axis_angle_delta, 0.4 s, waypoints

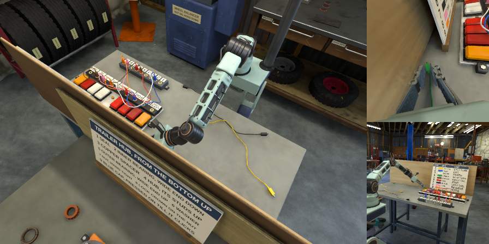R 762 -118 37, 33 -72 -61, -91 -42 0, 20. Base. Camera 1034 275 836, -50 -31 -81, -56 83 3

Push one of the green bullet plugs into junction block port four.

position: 0.7 -0.9 -1.2; rotation: 0.00 0.04 -1.00 3.0
base: 0.0 0.0 0.0
